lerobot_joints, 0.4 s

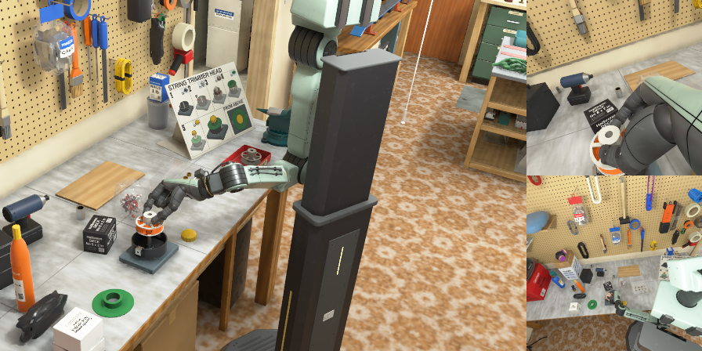R joints -104 -8 120 -48 -76 117, 125 490 150, -2 76 -65, 100 1 -1, 16, tips 20 32 148, 20 80 150, 8 54 76, -13 51 67. Torso joints 840. Base. Camera -1136 1157 1128, 66 -56 -50, -60 -80 10
{"j1.pos": -103.9, "j2.pos": -8.4, "j3.pos": 119.6, "j4.pos": -47.9, "j5.pos": -76.2, "j6.pos": 117.4, "grip.pos": 14, "thumb_x.pos": 20.4, "thumb_y.pos": 32.0, "thumb_z.pos": 148.2, "index_x.pos": 20.2, "index_y.pos": 80.0, "index_z.pos": 149.7, "middle_x.pos": 8.0, "middle_y.pos": 54.3, "middle_z.pos": 76.0, "ring_x.pos": -13.4, "ring_y.pos": 51.4, "ring_z.pos": 67.1, "t1.pos": 840.1, "forward.pos": 0.0, "left.pos": 0.0, "turn_left.pos": 0.0}

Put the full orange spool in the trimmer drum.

{"j1.pos": -104.3, "j2.pos": -8.7, "j3.pos": 117.2, "j4.pos": -49.5, "j5.pos": -74.8, "j6.pos": 119.1, "grip.pos": 1, "thumb_x.pos": 22.4, "thumb_y.pos": 49.0, "thumb_z.pos": 144.0, "index_x.pos": 22.3, "index_y.pos": 63.1, "index_z.pos": 144.8, "middle_x.pos": 8.0, "middle_y.pos": 53.6, "middle_z.pos": 75.7, "ring_x.pos": -13.4, "ring_y.pos": 51.0, "ring_z.pos": 67.3, "t1.pos": 840.1, "forward.pos": 0.1, "left.pos": 0.0, "turn_left.pos": 0.0}
